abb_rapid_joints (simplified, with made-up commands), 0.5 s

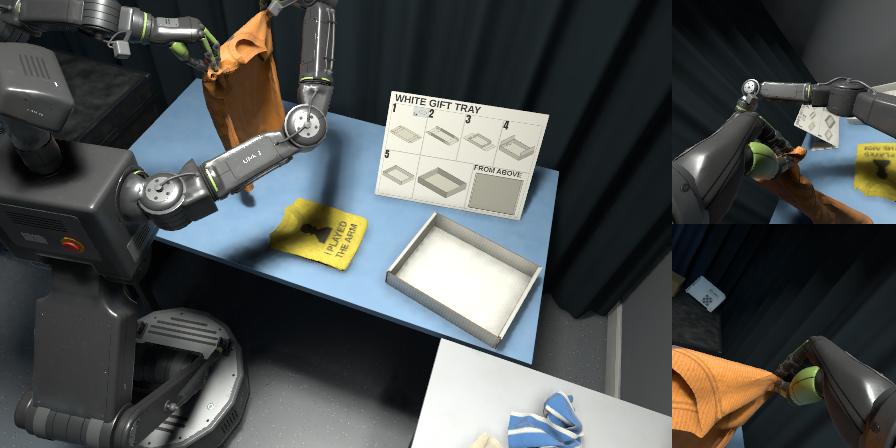R joints 104 51 -62 61 120 -71 -34, 589 -282 1267, 33 42 -84, 53 66 54, 1, tips 13 37 125, 22 53 126, 1 53 127, -13 47 122, -27 49 110. L joints 127 2 -73 95 -95 55 -130, 317 -236 1272, 21 -38 -90, -41 80 -44, 0, tips 14 -38 125, 21 -52 126, 4 -53 126, -12 -47 122, -27 -49 109. Torso joints 377. Base. Camera -549 -674 1892, 62 11 -78, 20 -98 1
T_ROB_R: MoveAbsJ [104.2,50.7,-61.7,61.0,120.2,-71.5,-34.3], v10, fine, tool0;
T_ROB_R: g_MoveTo 1.2;
T_ROB_R: Set_thumb [13.2,36.5,124.6];
T_ROB_R: Set_index [21.8,52.6,126.3];
T_ROB_R: Set_middle [1.0,53.0,127.0];
T_ROB_R: Set_ring [-12.6,46.9,121.9];
T_ROB_R: Set_little [-27.4,48.8,109.6];
T_ROB_L: MoveAbsJ [126.9,2.4,-73.1,95.0,-95.2,54.8,-130.1], v10, fine, tool0;
T_ROB_L: g_MoveTo 0.0;
T_ROB_L: Set_thumb [14.4,-37.9,124.7];
T_ROB_L: Set_index [21.2,-52.1,126.2];
T_ROB_L: Set_middle [4.0,-53.0,126.0];
T_ROB_L: Set_ring [-12.5,-47.4,121.6];
T_ROB_L: Set_little [-27.1,-48.7,109.1];
Set_torso [377.4];
Set_base [0.0,0.0,0.0];

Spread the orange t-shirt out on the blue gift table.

T_ROB_R: MoveAbsJ [105.5,52.6,-59.2,52.4,121.9,-78.2,-41.2], v150, fine, tool0;
T_ROB_R: g_MoveTo 0.0;
T_ROB_R: Set_thumb [19.9,75.0,104.8];
T_ROB_R: Set_index [18.8,30.4,115.9];
T_ROB_R: Set_middle [4.8,39.0,119.7];
T_ROB_R: Set_ring [-12.6,47.5,121.9];
T_ROB_R: Set_little [-27.5,49.2,109.5];
T_ROB_L: MoveAbsJ [132.0,-5.2,-78.3,87.3,-96.0,45.2,-127.5], v150, fine, tool0;
T_ROB_L: g_MoveTo 0.1;
T_ROB_L: Set_thumb [19.9,-75.2,105.1];
T_ROB_L: Set_index [18.8,-29.0,115.1];
T_ROB_L: Set_middle [4.9,-40.6,119.7];
T_ROB_L: Set_ring [-12.3,-47.4,121.1];
T_ROB_L: Set_little [-27.2,-48.6,109.0];
Set_base [0.0,0.2,0.0];
